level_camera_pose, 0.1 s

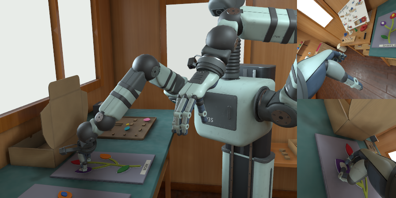R -256 462 947, -1 100 2, -36 -3 93, 5, tips 15 25 91, 16 50 92, 6 36 58, -8 35 52. L 88 184 583, 0 100 0, 72 0 69, 81, tips 13 10 103, 18 -89 104, 3 -89 105, -11 -90 102. Base. Camera 475, -1 21 98, 100 3 0
R436615487499600502464497593005t500500500i500500500m500500500r500500500 L522546396500600500572500569081t500500500i500500500m500500500r500500500 B500500500

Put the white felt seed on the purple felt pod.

R436615487499600502464497593002t500502499i500498499m500500501
